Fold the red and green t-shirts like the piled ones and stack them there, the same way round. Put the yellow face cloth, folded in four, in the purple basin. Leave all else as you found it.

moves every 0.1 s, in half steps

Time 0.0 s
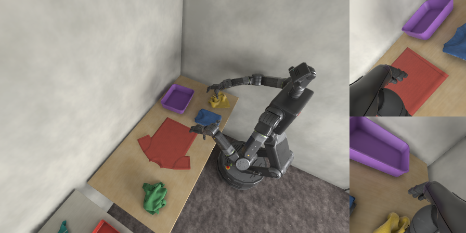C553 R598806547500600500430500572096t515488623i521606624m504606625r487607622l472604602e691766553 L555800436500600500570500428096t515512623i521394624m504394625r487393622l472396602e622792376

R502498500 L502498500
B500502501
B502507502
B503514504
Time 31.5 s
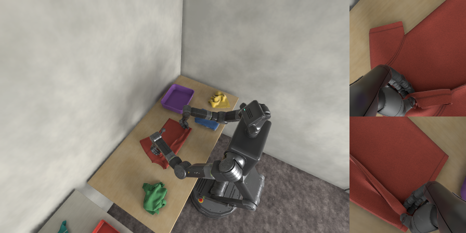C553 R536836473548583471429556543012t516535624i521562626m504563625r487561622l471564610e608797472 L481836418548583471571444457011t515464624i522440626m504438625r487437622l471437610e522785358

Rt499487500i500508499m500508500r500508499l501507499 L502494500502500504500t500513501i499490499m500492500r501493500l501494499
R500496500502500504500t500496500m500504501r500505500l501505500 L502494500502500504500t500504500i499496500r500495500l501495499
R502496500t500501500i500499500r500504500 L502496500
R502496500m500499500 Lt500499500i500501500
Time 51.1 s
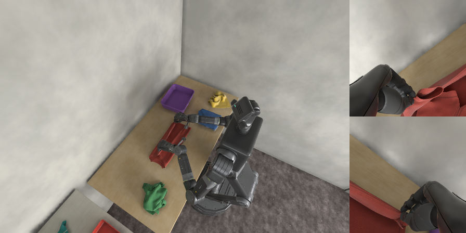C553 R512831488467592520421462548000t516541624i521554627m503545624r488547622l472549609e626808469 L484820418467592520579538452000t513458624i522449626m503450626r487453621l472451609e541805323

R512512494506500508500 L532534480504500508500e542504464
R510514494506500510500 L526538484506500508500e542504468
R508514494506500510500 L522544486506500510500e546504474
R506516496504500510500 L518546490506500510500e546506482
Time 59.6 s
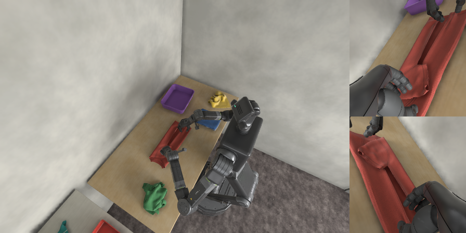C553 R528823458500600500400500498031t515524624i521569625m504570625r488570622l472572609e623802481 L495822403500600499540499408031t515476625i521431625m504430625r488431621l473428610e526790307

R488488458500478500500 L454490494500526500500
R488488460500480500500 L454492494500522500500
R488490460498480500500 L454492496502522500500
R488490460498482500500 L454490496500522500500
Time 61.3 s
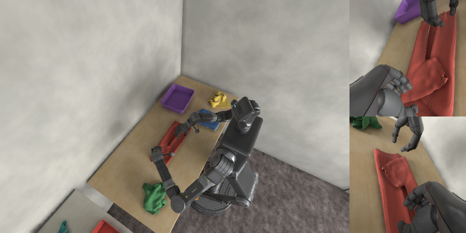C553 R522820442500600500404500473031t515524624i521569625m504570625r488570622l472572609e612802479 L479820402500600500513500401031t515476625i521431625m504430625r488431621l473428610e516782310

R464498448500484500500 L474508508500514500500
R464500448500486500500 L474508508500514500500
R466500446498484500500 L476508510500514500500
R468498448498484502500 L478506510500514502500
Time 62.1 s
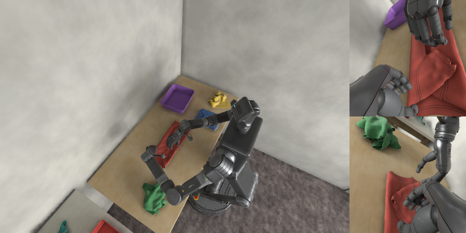C553 R506821419501600500414501449031t515524624i521569625m504570625r488570622l472572609e592799468 L468825405500600500490500400031t515476625i521431625m504430625r488431621l473428610e510782320

R468500448498480502500 L484506510502520500500
R468502448500480502500 L486506508502518500500
R468504448500484502500 L490508508500514502500
R468506448500488500500e452472484 L492508506500508502500
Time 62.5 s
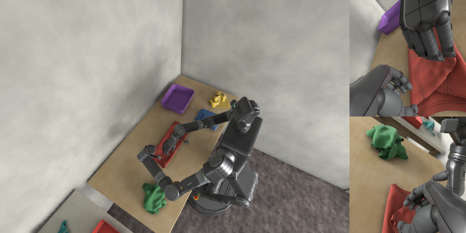C553 R499822408500600500422500438031t515524624i521569625m504570625r488570622l472572609e582796462 L465827407500600500478500402031t515476625i521431625m504430625r488431621l473428610e507781326

R468510448498490500500e450460498 L494506506500506500500
R468514452500492502500e450456500 L492506506500506500500
R470520454500490502500e454458494 L492508506500508500500
R474526456498488500500e456460488 L498514504498508500500
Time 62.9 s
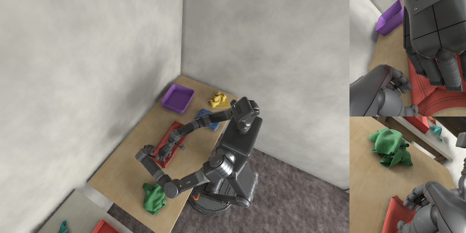C553 R491826397500600500427500432031t515524624i521569625m504570625r488570622l472572609e571787461 L463829408500600500473501404031t515476625i521431625m504430625r488431621l473428610e506781330

R480538464e466468488 L500520504
R488544474e476476488 L500524502500502502500
R496530488500500502500e488488494 L502516500
hold
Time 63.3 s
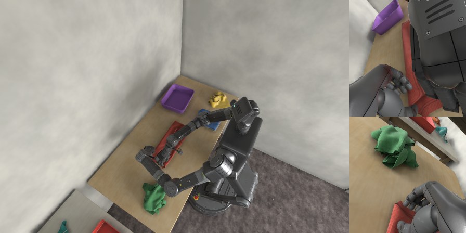C553 R488834392500600500428500430031t515524624i521569625m504570625r488570622l472572609e566781459 L463834408500600500472500404031t515476625i521431625m504430625r488431621l473428610e507782332

hold
hold
R502498502
hold
R502504500 L502504500
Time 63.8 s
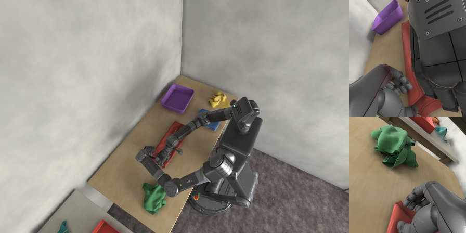C553 R488833393500600500428500430031t515524624i521569625m504570625r488570622l472572609e566782459 L463833408500600500472500404031t515476625i521431625m504430625r488431621l473428610e507782331

R502516500 L502516500
R502524500 L504524502
R504526500 L504524502
R504520500 L502520500
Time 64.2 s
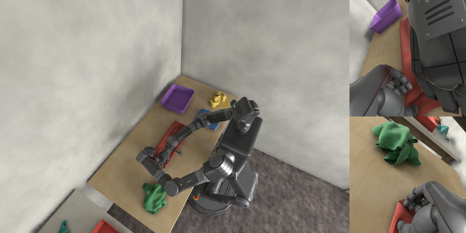C553 R488838393500600500428500430031t515524624i521569625m504570625r488570622l472572609e567783457 L463838408500600500472500404030t515476625i521431625m504430625r488431621l473428610e508784333

R502510502 L502512500m500500501
R502508502i500499500r500498500l500498500
Rt500504500i500497500m500499500r500494500l500494500 L502504498
R502506502t500507499i500496499m500498499 Li500499501m499499501
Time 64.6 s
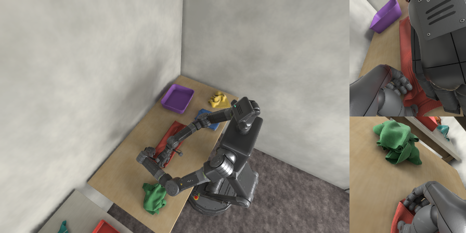C553 R488839392500600500428500430030t515524624i521568625m504570625r488568622l472570609e567783457 L463839408500600501472501404030t515476625i521431625m504431625r488431621l473428610e508784333

R502504502
Rm500498500r500498500l500498500
Rt501501500 Lm500499501
R502502502t501499501i500501501m500500501r500499500
Rr500499500l500499500
Rr500499500 Lm500498501
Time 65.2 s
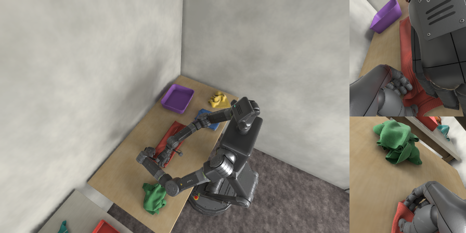C553 R488839392500600500428500430024t515528624i521566625m504568625r488563622l472564609e567783457 L463839408500600501472501404030t515476625i521431626m504431625r488431621l473428610e508784333

Ri500499500m500499500r500498500l500498500 Li500498501
hold
Rt501506499i500496499m500497499 Lt500494500i500505500m500504501r500505500l500504500
Rt502517495i500490497m500494498r500499500 L502504500i500507500m500505500
Rt503528490i500485495m500492497 Lm500505500l500504500
R500504502t503527489i500486495m500492497r500499500l501499500 L500504498t500495500i500507500m500505500r500505500l500506500
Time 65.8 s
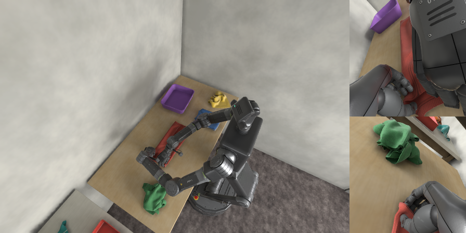C553 R489839393500600500428500430004t516541620i521558623m504562624r488561622l472563609e567783457 L463839409500600501472501404020t515471625i521436626m504436625r488435621l473432610e508784333

Ri500489496m500494498r500498500l501497500 Lt500496500i500507499m500505500
Rt502515493m500495499r500497500 Lt500495500i500507499m500505500r500505500l500506499
R502502502t502515493i499488496m501495499r500497500l500497500 Lt500495500i500507499m500505500r500505500l500506499
Rt502516493i498487496r500497500l500498500 Lt500495500m500504500r500505500l500506500
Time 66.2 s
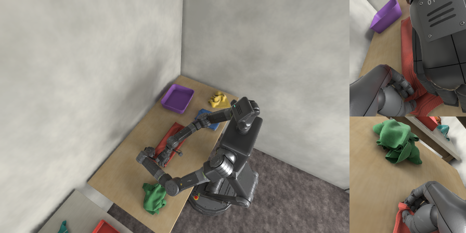C553 R488840393500600500428500430000t516545619i522558623m504558623r488558622l473560609e567783457 L463839408500600501472501404009t515466625i521443625m504442625r488441621l472439609e508784333

Ri498486496m500495499r500497500l500497500 Lt500495500i500505500m500504500r500505500
R502504502t502517492i499486495m500495499 Lt500494500i500505500m500504500r500505500l500505500
Rt503518491i500485494m500494498r500498500l500497500 Lt500494500i500506500m500504501r500505500l500506500
Rt503519491i500484494m501494498r500498500 Lt500493499i500507498m500505500r500505500
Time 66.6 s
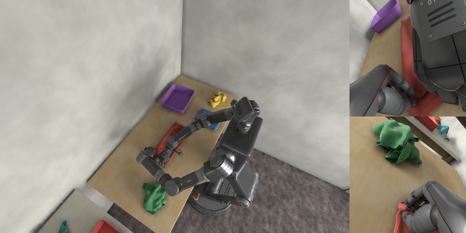C553 R488839392500600499428499430000t516545620i521557624m504557624r488556622l473557609e567783457 L463839408500600501472501404001t515462625i521446626m504446625r487447622l472446609e508784333

Lt500492499i500503499m500505500r500505500l500505500
Rm500494498r500498500l500499500 Lt500496499m500506499r500505500
Rt503520491m500493498l500499500 Lt501490497i499505499m500503499
Rt503520490i497484494m500493497r500498500 Lt503477491i499513495m501506496
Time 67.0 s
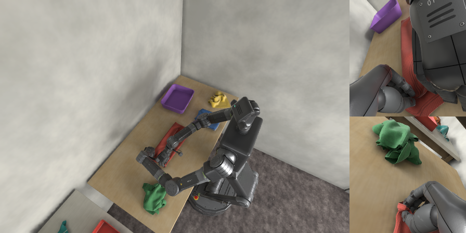C553 R488839393499600499428499430000t516545621i523557625m504556624r488554622l473555609e567783457 L463838409500600501472501404000t514462626i521447626m504449626r487452622l472450609e508784333

R504504502m500493497l500499500 Lt504466484i498519492m501509495
Rt503521490i497483494m500492497r500498500l500498500 L502504498t505463482i498520491m501510495
Ri499482493
Rt504522489 Lm501510495
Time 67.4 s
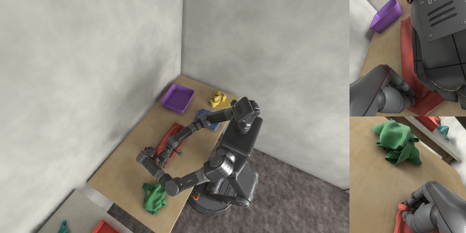C553 R488839392499600499428499430000t515545621i521557625m503555625r488552622l472554609e567783457 L463838408500600501472500404000t514459625i521447626m504448626r487453622l472451609e508784333

Ri499481492m501492496r500498500l500498500 Lt505465482
R504504502t503522488
hold
hold
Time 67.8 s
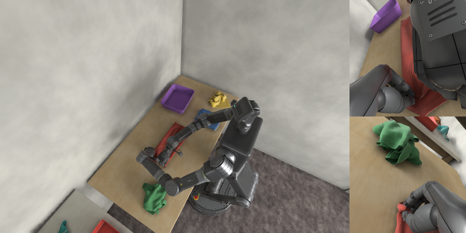C553 R488839392500600499428499430000t515546621i522556625m503555624r488550622l472552609e567783457 L463838408500600501472500404000t514459625i520447626m504448626r487453622l472451609e508784333

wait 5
R502506504
hold
hold
R506486512498500500500e500492522 L508486506496500500500
R510466522496502502500e498480546 L512468514494500502500
R514454528496502504500e498474556 L514456522494500504500
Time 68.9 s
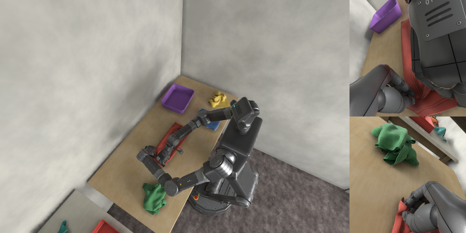C553 R489835395498600498428497431000t515546621i522556625m503555624r488550622l472552609e567782462 L464835410499600498472498404000t514459625i520447626m505448626r487453622l472451609e507783333

R518454528496500502500e504480550 L516454524494500504500
R520458526494500502500e510490542 L520458526494500504500
R520458528494500502500 L520458528494500502500
R520460530494500504500 L520462530494500502500
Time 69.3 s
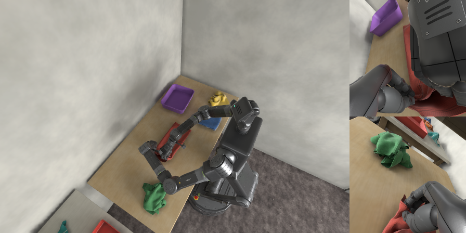C553 R493826401496600494428493431000t515546621i522556625m503555624r488550622l472552609e569779472 L468826415497600493472493404000t514459625i520447626m505448626r487453622l472451609e505781334

R520462534494500504500 L520462532492500504500
R520464534494500502500 L522464534492500504500
R522466536494500502500 L522464536494500504500
R524468536494500504500 L524468538496500504500
